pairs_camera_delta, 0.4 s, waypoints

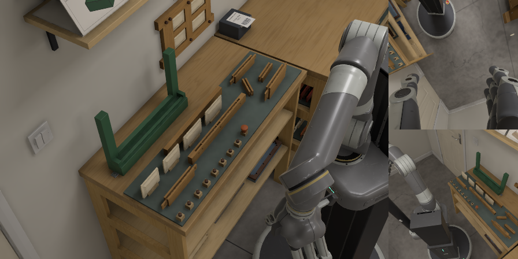R 229 280 1182, 5 66 75, 46 65 -61, 152, tips 0 -92 176, 30 90 178, 0 90 178, -30 90 178. Base. Camera 1505, -5 -66 -75

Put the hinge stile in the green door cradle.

position x=-1 y=-1 z=+1 rotation rx=-0.1 ry=+0.0 rz=+0.0 | base forward=+0 left=+0 turn_left=-12.8
